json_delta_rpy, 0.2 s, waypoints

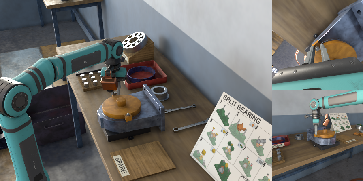R 544 170 130, 0 0 -100, 71 -71 0, 21. Camera -221 -1222 1054, 46 73 -50, 83 -56 -5

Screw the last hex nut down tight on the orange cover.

{"arm": {"position": {"x": 0.3, "y": -0.2, "z": 1.8}, "rotation": {"roll": 0.0, "pitch": 0.1, "yaw": 15.0}, "grip": 0.25}}
